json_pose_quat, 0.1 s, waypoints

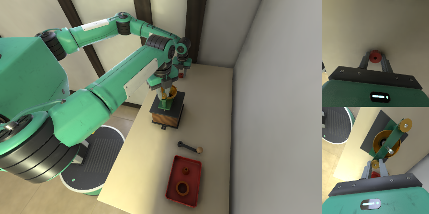R 642 23 1021, 0 0 -100, 86 51 0, 22. L 730 386 815, -1 0 -100, 97 -24 -1, 35. Base. Camera 688 -379 1474, -9 60 -80, 100 7 -6
{"right": {"position": [0.642, 0.023, 1.021], "rotation": [0.001, -0.493, -0.870, 0.001], "gripper": 0.022}, "left": {"position": [0.730, 0.386, 0.815], "rotation": [0.001, -0.787, -0.617, 0.004], "gripper": 0.035}, "base": [0.000, 0.000, 0.000]}

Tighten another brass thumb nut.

{"right": {"position": [0.642, 0.021, 1.020], "rotation": [-0.002, -0.622, -0.783, 0.004], "gripper": 0.000}, "left": {"position": [0.730, 0.385, 0.815], "rotation": [-0.001, -0.787, -0.617, 0.005], "gripper": 0.025}, "base": [0.000, 0.000, -0.001]}
